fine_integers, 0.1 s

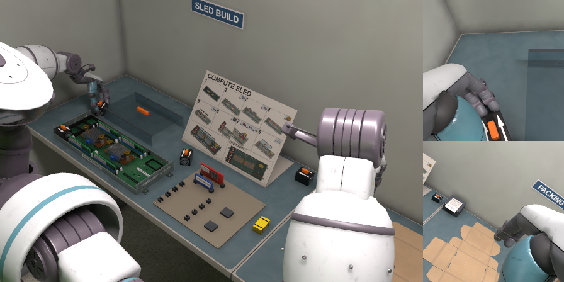R 430 -545 531, 0 0 -100, 100 0 0, 119, tips 21 -14 152, 30 130 154, 6 130 155. L 751 715 35, -4 -35 -94, -84 -49 22, 66, tips 21 -15 153, 34 -100 154, 8 -103 154. Base. Camera -206 -756 1133, 60 52 -60, 67 -75 2
42964,-54490,53096,22212,22213,-54,11900,2133,-1362,15190,2993,12959,15360,576,13026,15451,75127,71532,3520,24547,-13572,1849,6559,2135,-1540,15306,3393,-10021,15448,844,-10256,15419,0,0,0

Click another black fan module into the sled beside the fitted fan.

42913,-54515,53105,22210,22211,-48,11900,2125,-1353,15192,2996,12954,15362,572,13023,15453,75094,71428,5637,24532,-13573,1859,6491,2179,-1511,15308,3390,-10046,15449,906,-10114,15463,0,-1,-2
